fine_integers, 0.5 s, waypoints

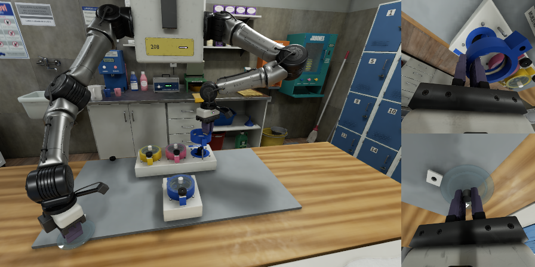R 592 -310 35, 0 0 -100, 70 72 0, 14. L 258 142 171, 0 0 -100, 52 -85 0, 12. Base. Camera 1000 -37 504, -89 18 -42, 19 98 2
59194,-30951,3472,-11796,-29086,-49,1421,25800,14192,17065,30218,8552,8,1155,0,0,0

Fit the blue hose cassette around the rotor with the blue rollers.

59201,-30921,3464,-11715,-29131,-28,0,25534,14039,15731,30359,8161,-10,0,0,45,0
